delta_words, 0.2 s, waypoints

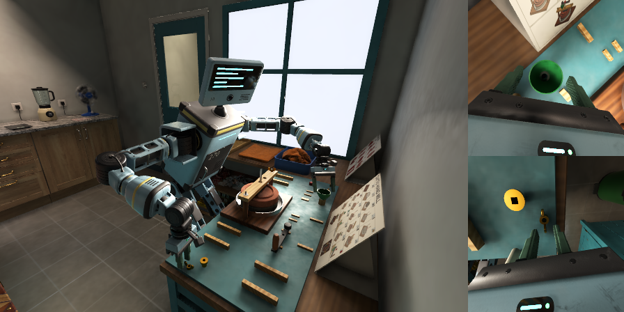R -169 617 573, -1 100 0, -41 0 -91, 30. L 481 554 980, 3 88 -47, -100 0 -7, 86. Base. Camera 651, 0 35 94, 100 -1 0

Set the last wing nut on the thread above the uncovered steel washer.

R left 1 tipaway 0 close 29 L down 1 B500500500
